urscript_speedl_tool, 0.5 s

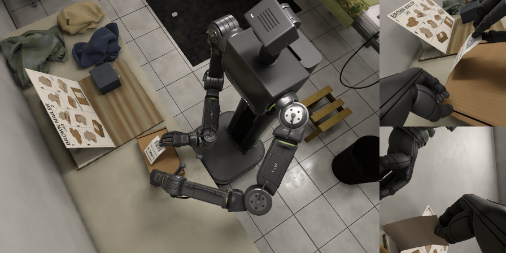R -77 1194 364, -90 44 0, -43 -88 -18, 0, tips 13 35 104, 17 43 106, 3 44 105, -10 36 102, -23 40 92. L -79 1242 239, 12 98 15, 94 -7 -33, 12, tips 12 -27 104, 17 -51 106, 3 -51 105, -10 -52 102, -23 -54 92. Base. Camera 2189, 3 94 35, 100 -3 0

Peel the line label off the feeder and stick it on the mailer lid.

speedl(in_tool([-0.001, 0.000, 0.000, 0.00, 0.00, 0.00]), a=5) # right
rq_move(255) # right
set_thumb([-0.002, -0.005, 0.002]) # right
set_index([0.001, 0.004, 0.002]) # right
set_middle([0.000, 0.002, 0.001]) # right
set_ring([0.000, 0.000, 0.000]) # right
set_little([0.000, 0.000, 0.000]) # right
speedl(in_tool([0.001, 0.000, 0.000, 0.00, 0.00, 0.00]), a=5) # left
rq_move(219) # left
set_thumb([0.000, 0.000, 0.000]) # left
set_index([0.000, 0.000, 0.000]) # left
set_middle([0.000, 0.000, 0.000]) # left
set_ring([0.000, 0.000, 0.000]) # left
set_little([0.000, 0.000, 0.000]) # left
set_base([0.000, 0.000, 0.000])
